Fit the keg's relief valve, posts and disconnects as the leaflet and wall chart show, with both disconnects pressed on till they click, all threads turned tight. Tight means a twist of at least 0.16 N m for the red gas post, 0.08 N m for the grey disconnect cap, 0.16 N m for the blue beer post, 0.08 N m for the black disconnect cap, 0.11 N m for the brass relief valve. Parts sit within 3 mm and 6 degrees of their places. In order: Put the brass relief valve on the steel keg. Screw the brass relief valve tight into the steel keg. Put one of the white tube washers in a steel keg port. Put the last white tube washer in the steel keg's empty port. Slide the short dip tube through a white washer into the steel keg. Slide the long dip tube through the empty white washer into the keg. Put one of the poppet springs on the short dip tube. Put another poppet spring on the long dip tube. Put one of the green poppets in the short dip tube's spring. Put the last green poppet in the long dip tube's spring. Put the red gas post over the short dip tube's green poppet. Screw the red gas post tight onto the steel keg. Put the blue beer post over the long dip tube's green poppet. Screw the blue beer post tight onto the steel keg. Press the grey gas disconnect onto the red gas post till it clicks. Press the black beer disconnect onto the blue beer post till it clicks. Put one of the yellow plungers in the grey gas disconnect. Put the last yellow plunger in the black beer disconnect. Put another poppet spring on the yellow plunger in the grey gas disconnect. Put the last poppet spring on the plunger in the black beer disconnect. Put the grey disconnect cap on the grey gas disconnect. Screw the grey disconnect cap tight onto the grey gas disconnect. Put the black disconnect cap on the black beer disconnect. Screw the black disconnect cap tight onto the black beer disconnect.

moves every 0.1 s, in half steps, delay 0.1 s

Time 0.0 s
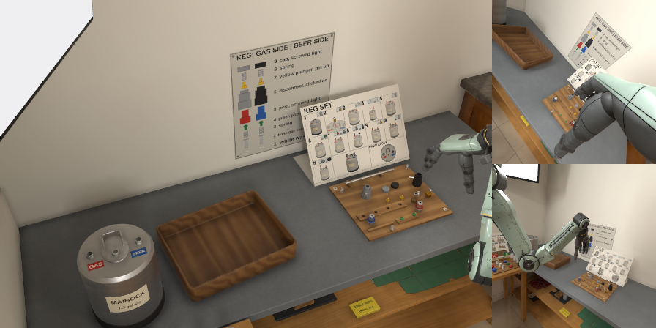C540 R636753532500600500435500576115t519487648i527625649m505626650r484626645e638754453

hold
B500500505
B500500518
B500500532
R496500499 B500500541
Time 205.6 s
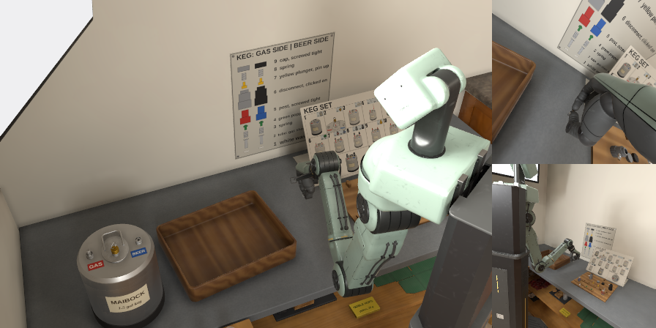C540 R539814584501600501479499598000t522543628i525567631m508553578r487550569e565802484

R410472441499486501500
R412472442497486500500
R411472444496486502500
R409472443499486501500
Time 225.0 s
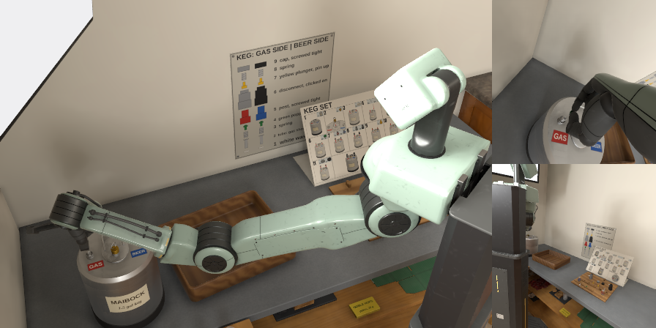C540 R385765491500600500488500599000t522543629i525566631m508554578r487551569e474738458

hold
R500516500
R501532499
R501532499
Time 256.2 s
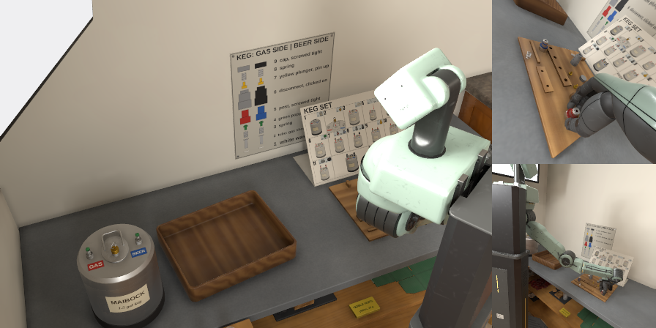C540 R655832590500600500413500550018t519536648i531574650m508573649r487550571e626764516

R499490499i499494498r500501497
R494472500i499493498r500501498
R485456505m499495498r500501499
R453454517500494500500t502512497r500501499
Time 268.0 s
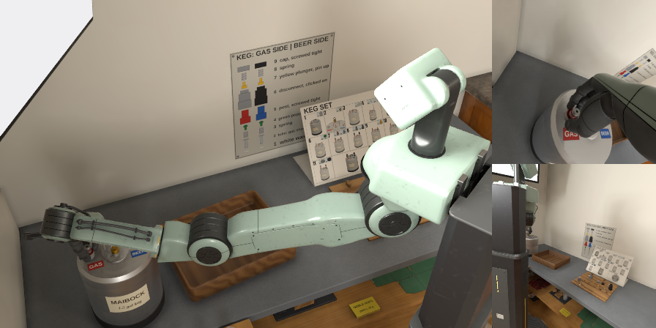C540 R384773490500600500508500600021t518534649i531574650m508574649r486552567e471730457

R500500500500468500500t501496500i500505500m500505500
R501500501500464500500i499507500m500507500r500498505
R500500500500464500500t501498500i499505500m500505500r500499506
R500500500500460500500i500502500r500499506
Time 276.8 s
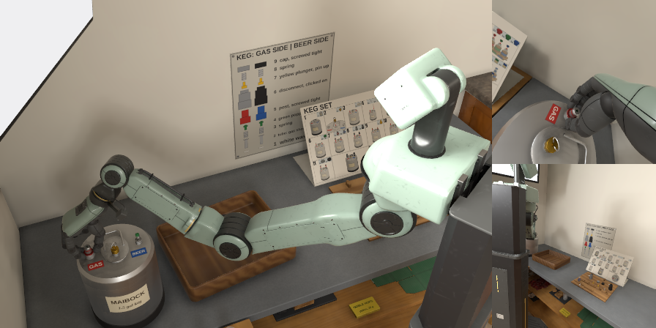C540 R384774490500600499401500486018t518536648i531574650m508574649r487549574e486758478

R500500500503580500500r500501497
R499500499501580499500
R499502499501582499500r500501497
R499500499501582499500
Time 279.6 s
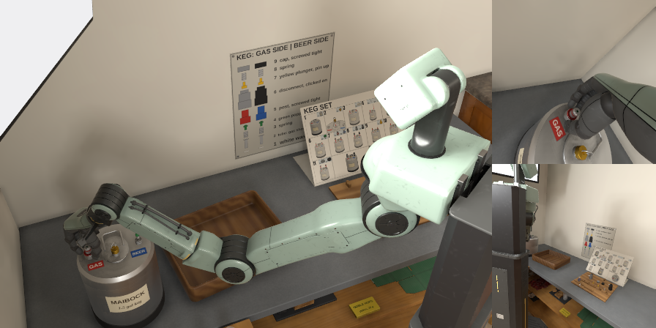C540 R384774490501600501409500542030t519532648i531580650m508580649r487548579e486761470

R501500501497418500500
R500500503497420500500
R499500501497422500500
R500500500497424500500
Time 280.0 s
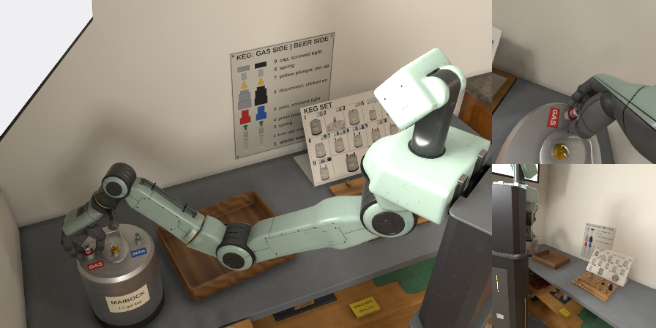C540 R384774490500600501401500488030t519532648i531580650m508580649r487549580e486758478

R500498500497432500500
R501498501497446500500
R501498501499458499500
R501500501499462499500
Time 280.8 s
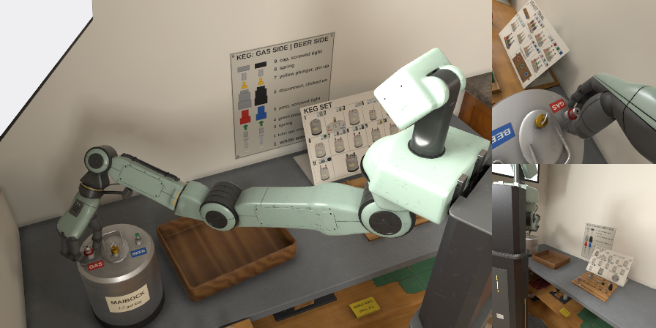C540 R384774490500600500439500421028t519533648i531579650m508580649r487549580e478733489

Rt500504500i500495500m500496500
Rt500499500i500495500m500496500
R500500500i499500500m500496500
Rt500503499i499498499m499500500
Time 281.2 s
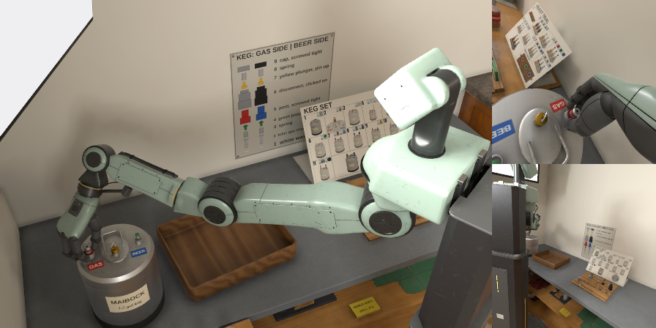C540 R384774490500600500442500419021t519534649i531574650m508575650r487549580e477730489

R501500501500512500500t501510498i499496499m500499499r500500498
R501500501500530500500t501513497i499494498m500497498r500500496
R500500500500538500500
R500500500500540500500i499493498m500495498r500500496
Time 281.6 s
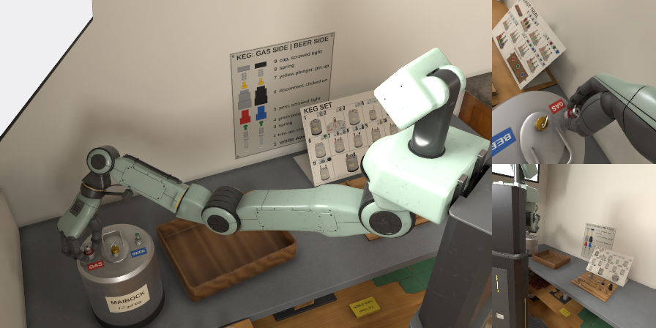C540 R384774490500600500430500428018t519537648i531574650m508575649r487549577e479737488

R500500500500542500500t502512497i499492498m500494498r500500497
R500500500500554500500t502513497r500500497
R500500500500568500500r500501497
R500500500501574501500m499495498r500501497
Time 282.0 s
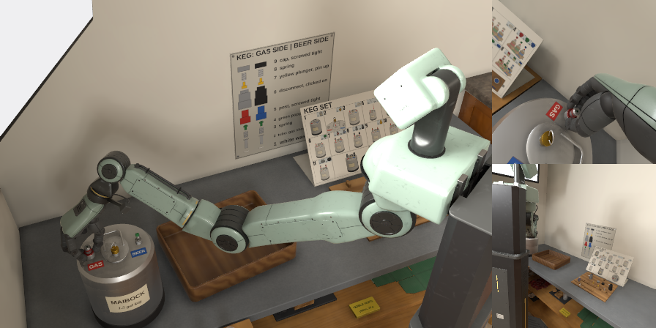C540 R384774490500600499408500460018t519537648i531573650m509574649r487549573e483750484

R499502499501578501500
R499502499501578499500r500501497
R500502500501578499500
R499502501501580499500
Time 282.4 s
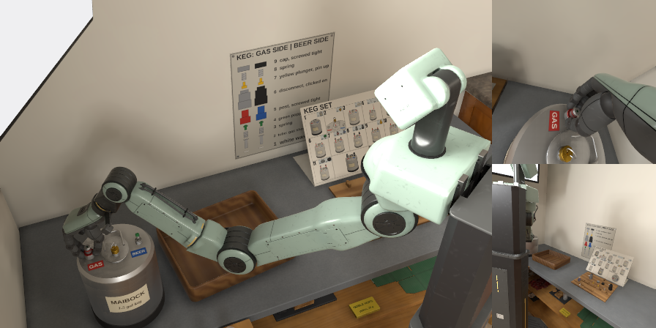C540 R384774490500600499402500519018t519537648i531573650m508574649r487550569e487760475

R499500501501582499500r500501499
R500500500501582499500
R500500500501580499500
R500502500503576497500
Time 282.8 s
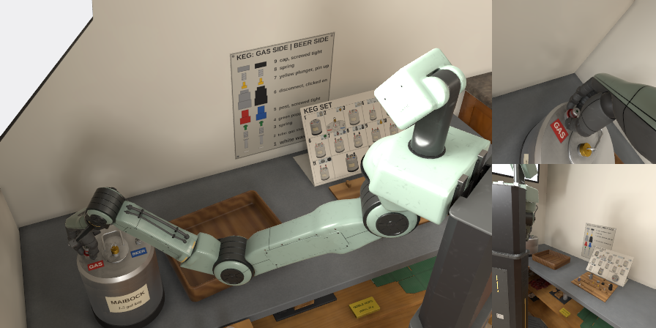C540 R384774490499600498432501574017t519537648i531573650m508574649r487551568e484758465

R500500500503572497500
R500500500501560499500
R500500500501548499500
R501500501501542499500
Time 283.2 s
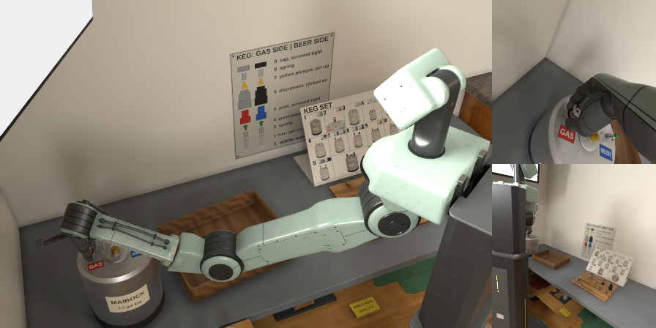C540 R384774490500600499477501597017t519537649i531573650m508574649r487551568e477747459

R499500501501540499500
R500500500501532499500t501507498i499496499m500497499
R501500501500520500500t500501500i500499500m500499500
Rt500499500i500501500m500501500
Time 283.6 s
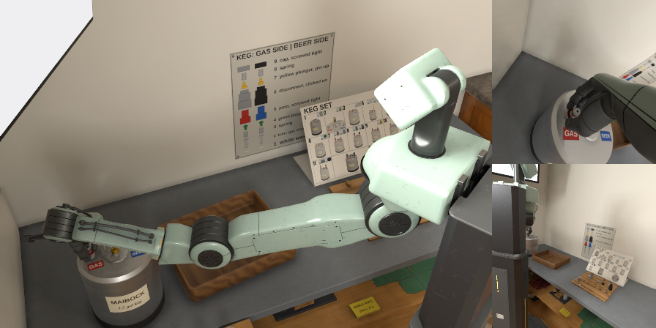C540 R384774490500600500504500600018t519537649i531573650m508574649r487551568e472732457

R501500501500502500500
R500502500500494500500t501500500i500501500m500501500
R500502500500478500500t500499500i500501500m500502500
R500500500500464500500t500496500i500505500m500505500
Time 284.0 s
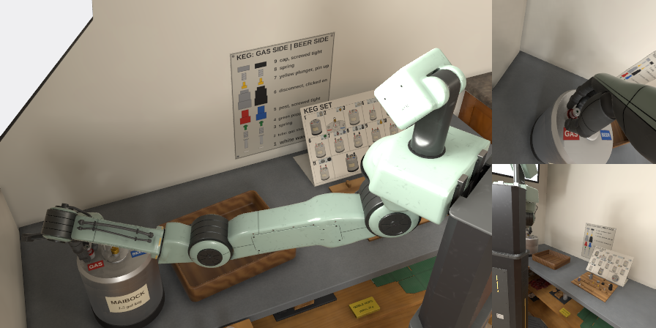C540 R384774490500600500499500600022t519534649i532575650m508576650r487551568e473735458

R501500501500460500500t500495500i499507500m500505500r500498505
R501500501500462500500t501497500i499505500r500497508
R500500500500454500500t501500500r500497508
R500500500500438500500r500499506
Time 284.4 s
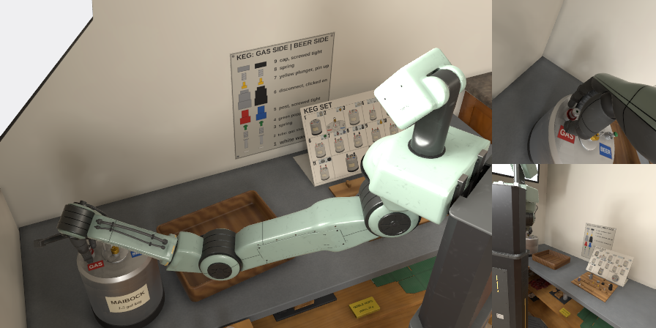C540 R384774490500600500471500596031t519530649i531581650m508580650r487549574e476745459

R501502501499428501500r500500504
R501500501499424501500
R500500500499420501500
R500500500499418501500r500500501
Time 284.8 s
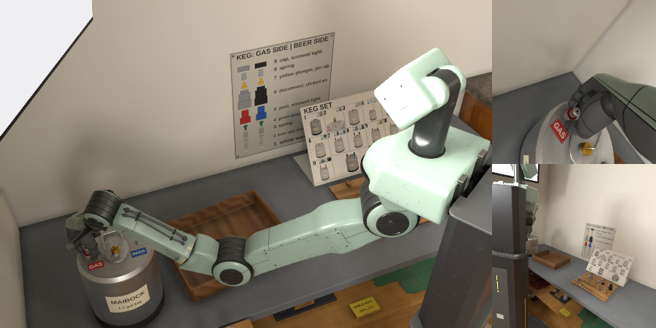C540 R384774490500600500425500566031t519531649i531581650m508581650r487548579e483758464

R500500500499418501500
R499498501497420500500
R500500503499422499500
R500500503497422500500
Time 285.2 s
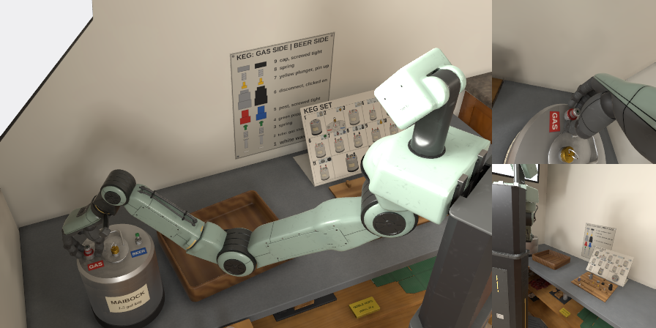C540 R384774490501600501400500501031t519531649i531581650m508581650r487548580e486759476

R500500500497424500500
R500500500497426500500
R500498500496432499500
R501498501496448499500
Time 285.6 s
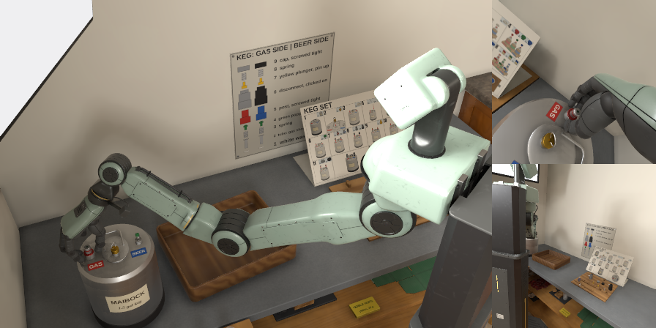C540 R384774490500600501412501452031t519531649i531581650m508581650r487548580e484752483

R501498501497458500500
R500498500500460500500
R500498500500462500500t500502500i500497500
R500500500499474499500t500505500i500494500m500496500
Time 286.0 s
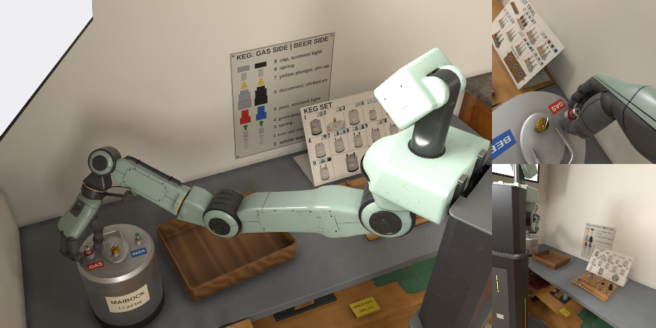C540 R384774490500600501436500423030t519532649i531580650m508581650r487548580e478736488

R500500500499486499500t500505500i500494500
Rt500505500i500493500m501496501
Rt500500499i500493499m501496500
R500498500500514500500t500499500i500498500m500495500
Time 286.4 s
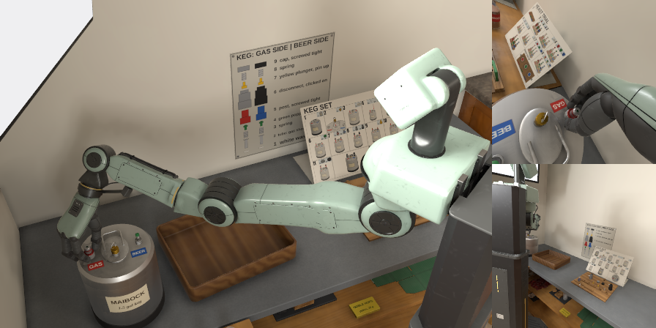C540 R384774490501600500441500419021t519535649i531574651m508576650r487548580e477731489

R500500500500530500500t500502499i500497499m500499499
R501500501500538500500t501508499i499495499m500498499r500500499
R501500501500540500500t501513497i499493498m500496498r500500497
R500500500501544501500t502516496i498491497m499493497r500500496
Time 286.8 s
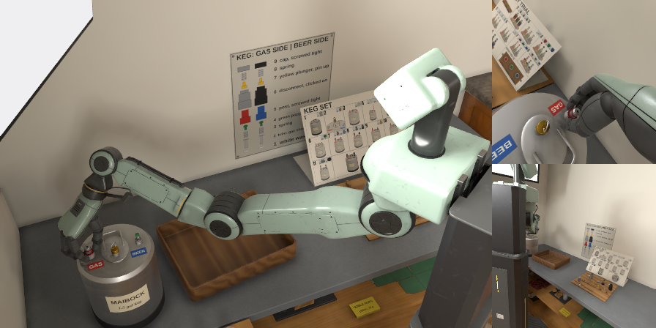C540 R384774490501600500424500435020t519536649i531573651m509575650r487548579e480741487

R500500500501556501500r500500496
R500500500500568500500i498491497r500500496
R500500500500576500500r500500497
R500500500500578500500m500494498r500501497
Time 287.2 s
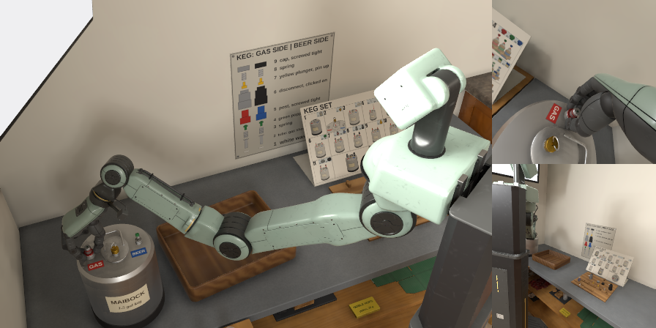C540 R384774490500600500403500476018t519536649i531573650m508574649r487548574e485754482

R500500500501578499500r500501497
R500500500501580499500
R500500500503580500500r500501497
R500500500503580500500
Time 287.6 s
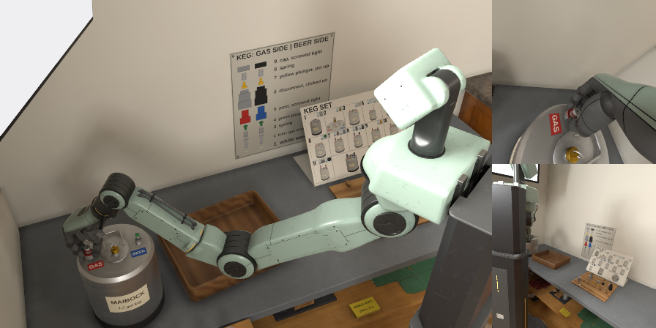C540 R384774490500600499407500536018t519536649i531573650m508574650r487549571e487761472

R500500500501582499500
R500500500501580499500r500502498
R500500500501576499500
R500498500501572499500
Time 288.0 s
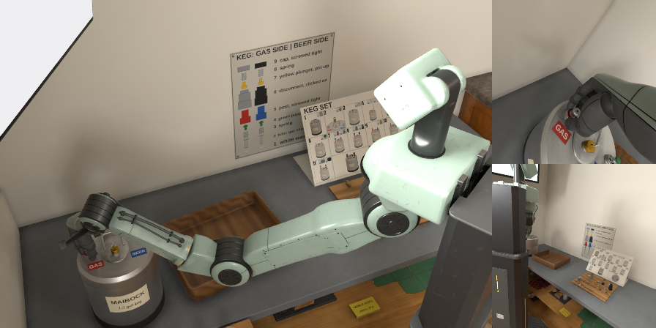C540 R384774490499600499445500584018t519536649i531572650m508574650r487551568e482756463

R500498500501558499500
R501498501501546499500
R501498501501542499500
R500500500501540499500
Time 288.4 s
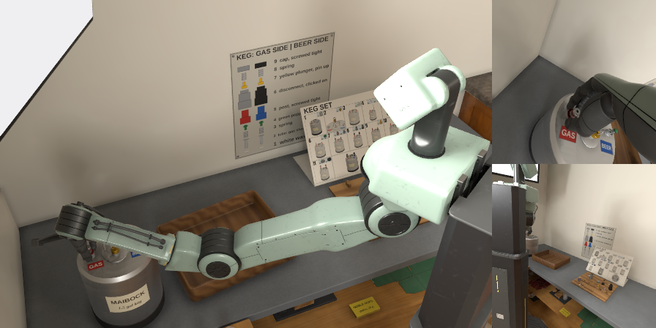C540 R384774490500600500486500599018t519536649i531572650m508574650r487552567e476744458

R500500500500532500500t501508498i499495499m500497499
R501498501500518500500t501500500i500501500m500499500
Rt500499500m500501500
R500500500500502500500
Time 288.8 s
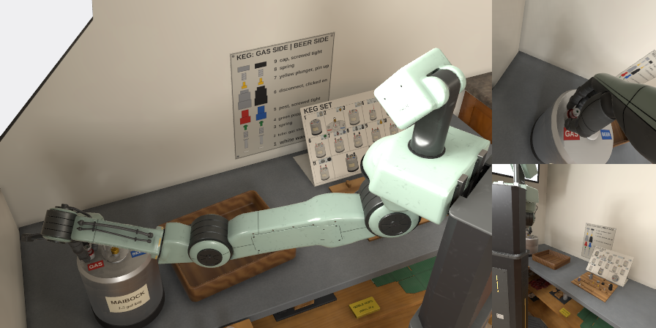C540 R384774490500600500506500600021t519534649i531574651m508575650r487552567e471731457

R500500500500492500500t500500499i500501500m500501500
R500500500500476500500t500499500m500502500
R500500500500464500500t500495500i500505500m500505500r500500501
R501500501500462500500i500507499m500505500r500498505
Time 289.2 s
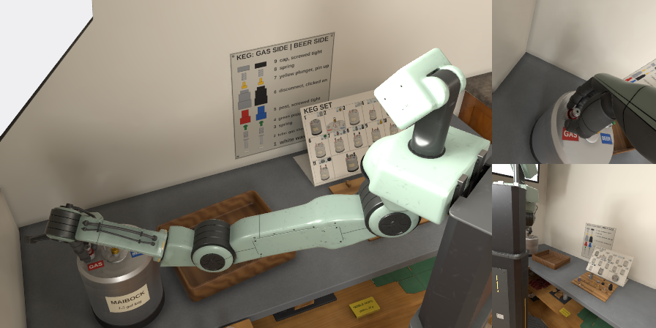C540 R384774490500600500494500600023t519533649i531575651m508576650r487552567e473736458

R503500500500462500500t500498500r500499506
R500502500500452500500t501501500i499502500r500499506
R500502500500436500500r500499506
R501500501500428500500r500498505
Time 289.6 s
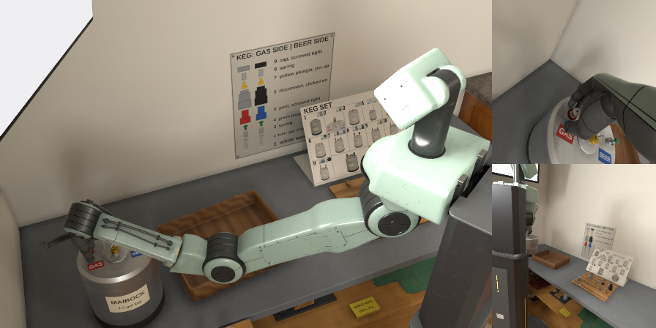C540 R384774490500600500453500588031t519531649i531581650m508581650r487550575e480753461

R501500501497424500500r500498504
R500500500497420500500r500499503
R500500500499418501500
R499500501499418501500
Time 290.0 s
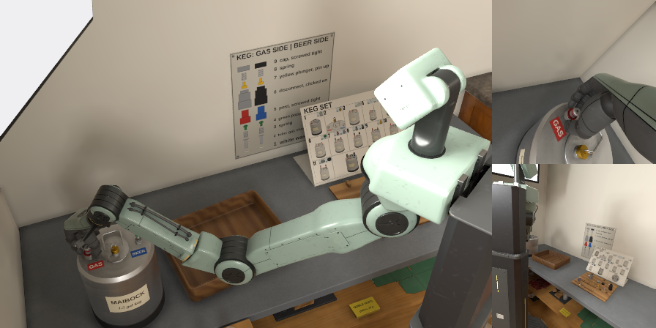C540 R384774490501600501414500551030t520531649i530581650m508581650r487548579e485759466

R500500503497420500500
R501500501497422500500
R499500501497422500500
R499498501497424500500
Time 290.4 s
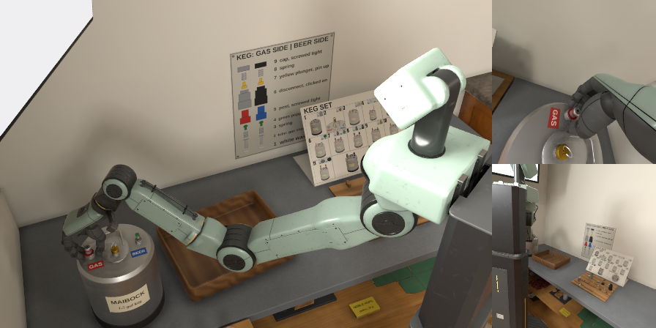C540 R384774490500600501400500492030t520531649i530581650m508581650r487548580e487759476

R500498500497426500500
R500500500497434500500
R501500501497450500500
R501498501499458499500
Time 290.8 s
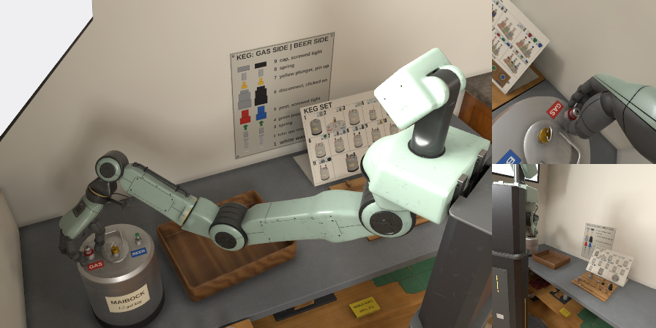C540 R384774490499600501418500442030t520531649i530581650m508581650r487548580e483749485

R500498500499460499500
R500498500499464499500t500501500i500497500m500498500
R500500500499474499500t500505500i500494500m500495500
R500498500500486500500i500494500m500495500
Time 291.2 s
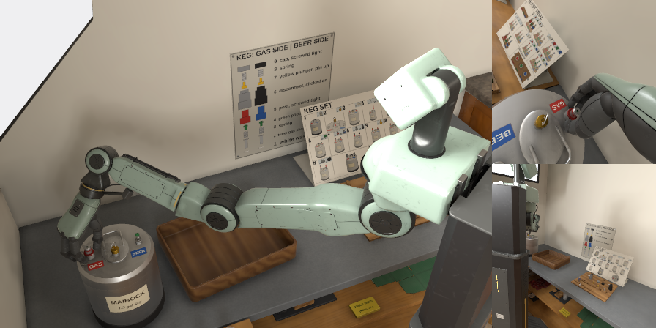C540 R384774490500600500438500421028t520532649i530579650m508580650r487548580e478735488

Rt500505500i500494500m500495500
Rt500499500i500498500m500495500
Ri500499499m500498500
Rt500506498i500495498m500498498r500500499
R501500501500502500500t500510498i499494498m500497498r500500496
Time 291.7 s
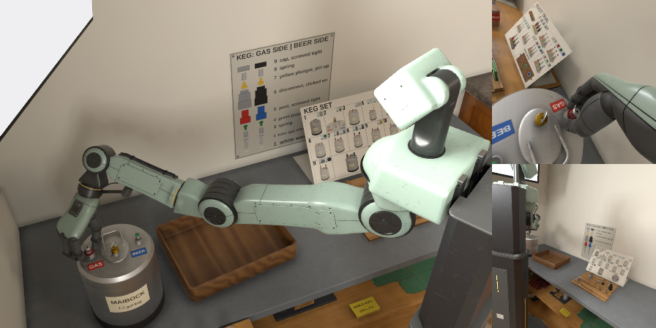C540 R384774490500600500441500419021t520534649i531574650m508574650r487548580e477731489

R501500501500516500500t500509498
R500500500500532500500i499494499m500496499r500500496
R500500500499538501500t501509498i499493498m500495498r500500497
R500500500500540500500t502511497r500500497
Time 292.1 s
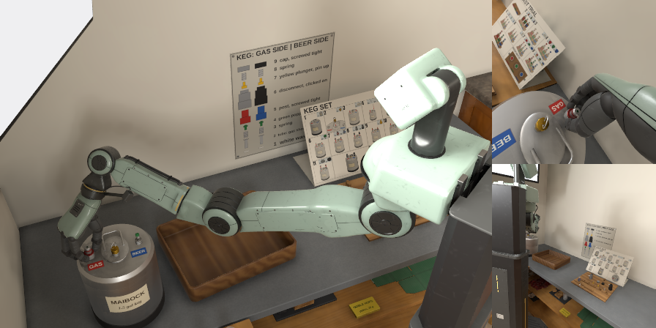C540 R384774490500600500429500430019t519536648i531573650m508574650r487548575e479738488

R500500500500544500500t502513497i499492498m500494498r500501497
R500500500500558500500t502514497r500501497
R500500500500570500500r500501497
R500500500500574500500i498492497r500501497
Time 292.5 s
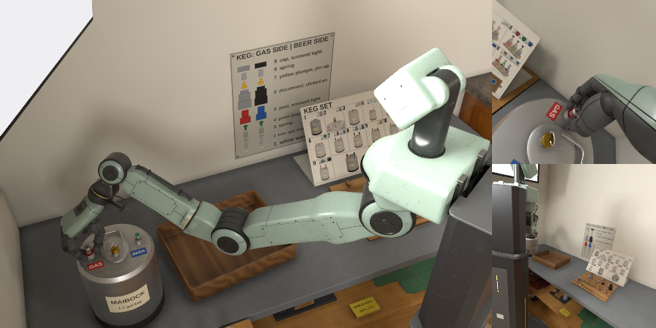C540 R384774490500600500407500464018t519536649i532573650m508574650r487549571e484752484

R500500500501576499500t503514496m499494497r500501497
R500500500501578499500
R500500500503580500500r500502499
R500500500503580500500
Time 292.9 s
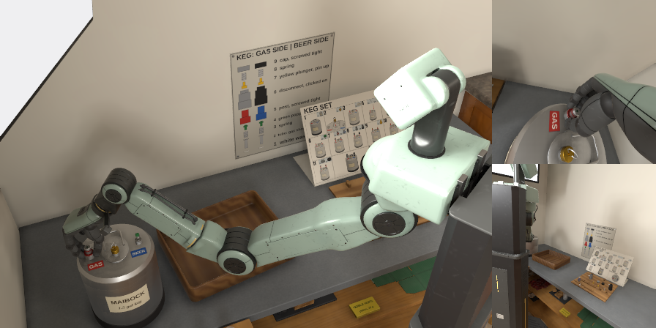C540 R384774490500600499403500523018t520536649i531573650m508573649r487550568e487760474

R500500500501580499500
R500500500501582499500
R500500500501580499500
R500500500501576499500
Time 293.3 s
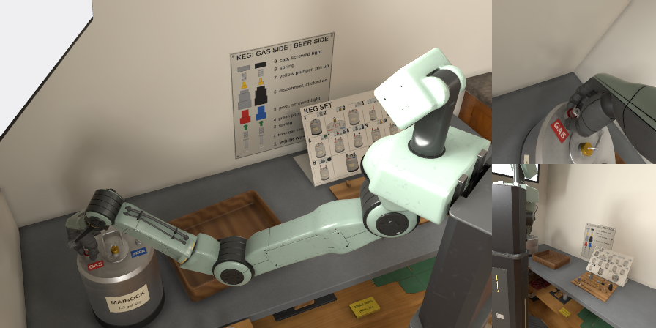C540 R384774490499600499435500576018t520536649i531573650m508573649r487552568e484758465

R500498500503572497500m500496498
R500498500503558497500
R500498500501544499500
R500498500500540500500
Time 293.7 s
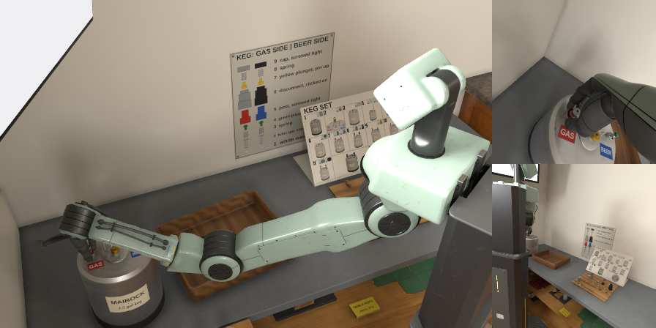C540 R384774490500600500482500598018t519536649i531573650m508573649r487552568e476743458

R500498500500540500500t502513497m500495499
R500498500501532499500t501506499i499496499m500498500
R501500501501518499500t501500500i500501500m500500499
R501500501t501500500m500501499
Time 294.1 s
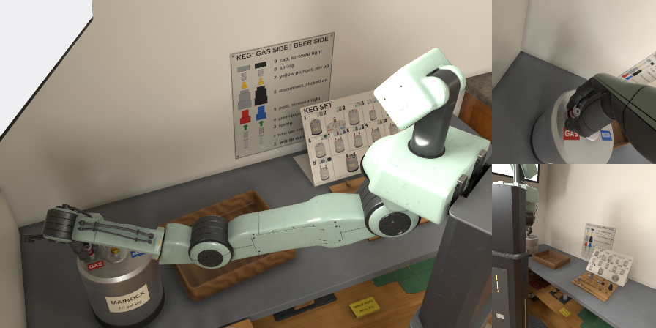C540 R384774490500600500505500600019t519535649i531573650m508574650r487552568e472732457

Rt501500500i500501500
R499500501500490500500t500499500i500501500m500501500
R499500501500474500500i500501500m500502501
R500500500500464500500t500496499i500504499m500505500
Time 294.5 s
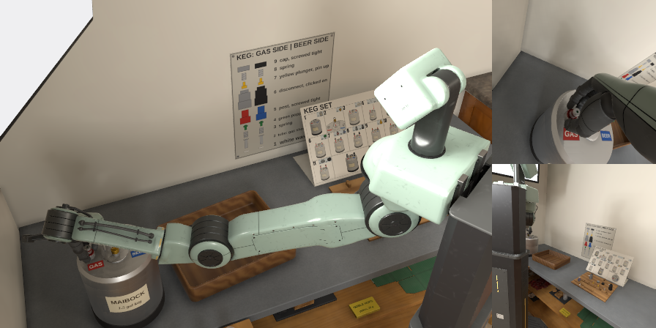C540 R384774490500600500500500600023t519533649i532575650m508575649r487552568e472732457

R503500500500462500500t500496499i500504500
R501500501500462500500t500497500i500504500r500499502
R500502500499450501500t500500501r500498506
R500502500499434501500t500502500i499502500m500501501r500499506
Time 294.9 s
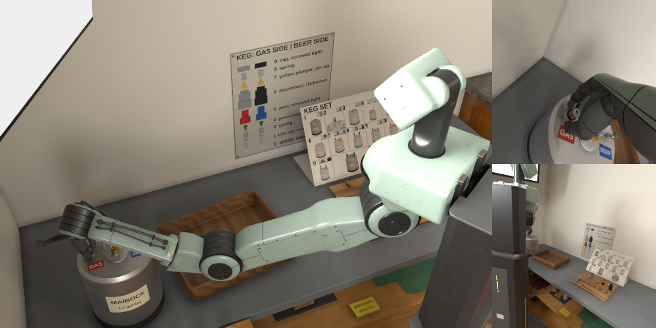C540 R384774490500600500464500593031t519530649i532580650m508580649r487551570e478749460

R501502501500426500500i499501500r500499507
R501500501500422500500r500499506
R501500501499420501500r500498505
R500500500497420500500
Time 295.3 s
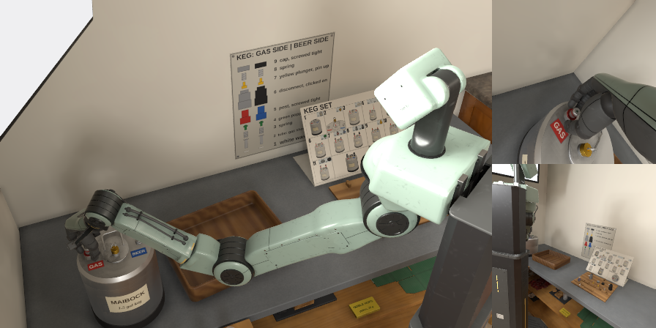C540 R384774490500600501422500563030t519532648i531581650m508581650r487549578e484758464

R499500501499420499500
R499500501497420500500
R500500500497420500500
R501498501497422500500
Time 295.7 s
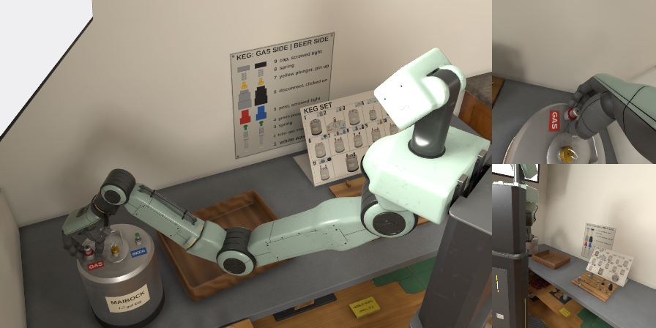C540 R384774490501600501400501498030t519532648i531581650m508581650r487548580e486759477

R500498503497424500500
R499500501497426500500
R500500500497436500500
R500498500497450500500
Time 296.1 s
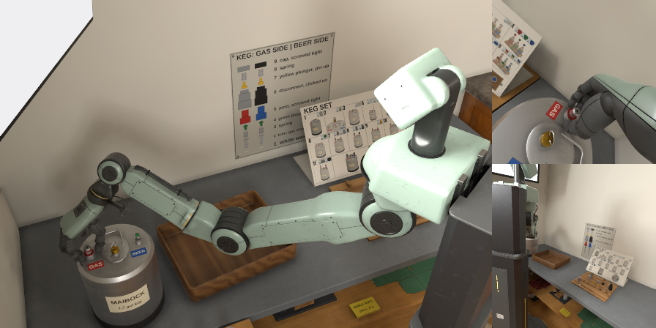C540 R384774490500600501413501450030t519532648i531581650m508581650r487548580e484751483

R500498500497460500500
R503498500499462499500
R501500501499464499500i500499500m501499500
R500498500499474499500t500504500i500495500m501495500
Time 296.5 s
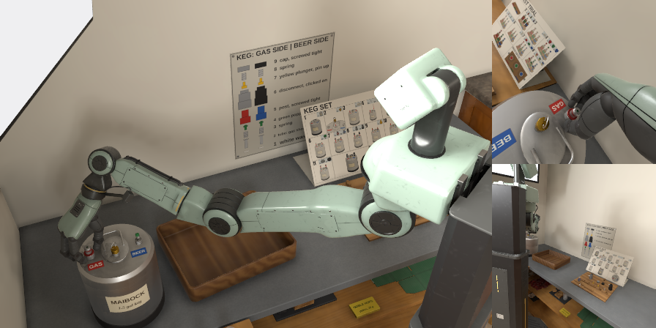C540 R384774490500600500437500423030t519532648i531581650m508580650r487548580e478735488

R500498500500488500500
R500498500500496500500i500495500m500495500
R500500500500502500500t500503500i500495500m500495500
R500500500500516500500t500499500i500495500m499500500
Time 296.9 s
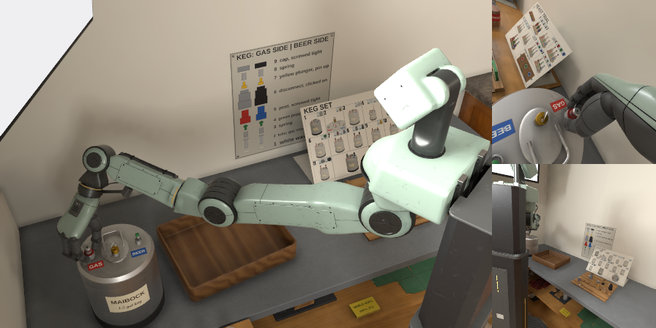C540 R384774490500600500441500419022t519535648i531576650m509576650r487548580e477731489

R500500500500530500500t500504499i500498499m499498499
R501500501500538500500t501509498i499497499m500496498r500500497
R501500501500540500500t502514496i499495498m500493497r500500496
R500500500500542500500t502512497
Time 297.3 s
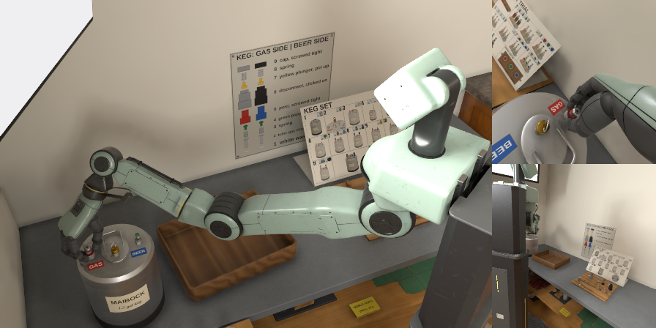C540 R384774490500600500424500435019t519537648i531574650m508575650r487548578e480741487

R499500499500556500500t502512497i499492498m500493498r500500497
R499500499500568500500r500500497
R500500500501574501500r500500497
R500502500503578500500t502513497r500501497
